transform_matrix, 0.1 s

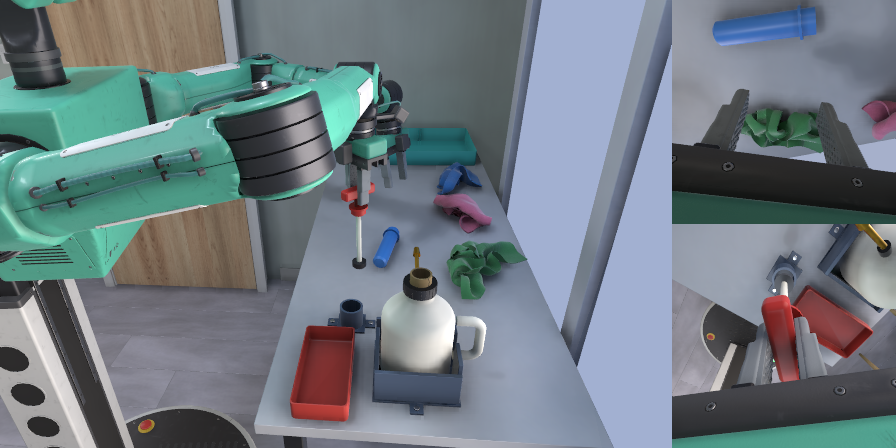R 558 32 305, 1 0 -100, 59 -81 0, 19. L 676 337 205, 14 -15 -98, 64 77 -2, 60. Base. Camera 506 -775 685, 1 88 -48, 100 -3 -3
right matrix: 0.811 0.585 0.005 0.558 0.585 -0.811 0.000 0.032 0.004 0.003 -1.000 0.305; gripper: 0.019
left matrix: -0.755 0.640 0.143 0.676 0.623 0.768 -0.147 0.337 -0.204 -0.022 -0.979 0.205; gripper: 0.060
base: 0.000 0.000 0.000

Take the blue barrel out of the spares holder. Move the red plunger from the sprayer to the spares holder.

right matrix: 0.836 0.549 -0.004 0.544 0.549 -0.836 0.000 0.023 -0.004 -0.002 -1.000 0.265; gripper: 0.008
left matrix: -0.448 0.883 0.144 0.680 0.829 0.470 -0.302 0.350 -0.334 -0.016 -0.942 0.179
